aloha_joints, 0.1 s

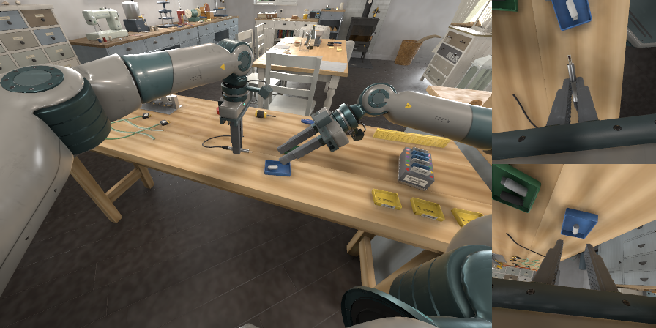R joints 95 89 -90 124 -59 52 -39, 491 -324 61, 33 69 -64, -91 43 -1, 39. L joints 104 -15 -93 60 -75 91 -56, 592 -219 49, 0 0 -100, -76 65 0, 10. Torso joints 547. Camera 131 -38 419, 68 -31 -66, -42 -91 0
[1.812, -0.255, -1.628, 1.040, -1.311, 1.582, -0.981, 0.08, 1.661, 1.554, -1.574, 2.168, -1.025, 0.900, -0.680, 0.31, 0.547]

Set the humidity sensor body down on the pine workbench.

[1.788, -0.252, -1.644, 1.057, -1.327, 1.558, -0.971, 0.00, 1.703, 1.590, -1.514, 2.135, -0.957, 1.010, -0.692, 0.35, 0.547]
